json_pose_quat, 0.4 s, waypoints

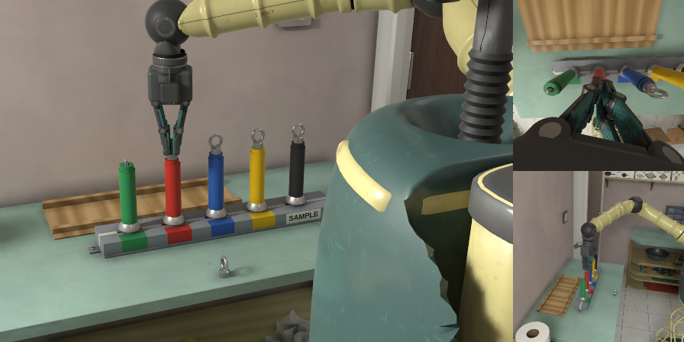R 774 118 202, 0 0 -100, -32 -95 0, 5. Base. Camera -543 507 709, 85 -37 -38, -39 -92 2
{"arm": {"position": [0.774, 0.118, 0.202], "rotation": [0.002, -0.987, 0.163, 0.000], "gripper": 0.005}, "base": [0.000, 0.000, 0.000]}

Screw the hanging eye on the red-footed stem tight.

{"arm": {"position": [0.774, 0.117, 0.203], "rotation": [0.001, -0.825, 0.565, 0.000], "gripper": 0.000}}
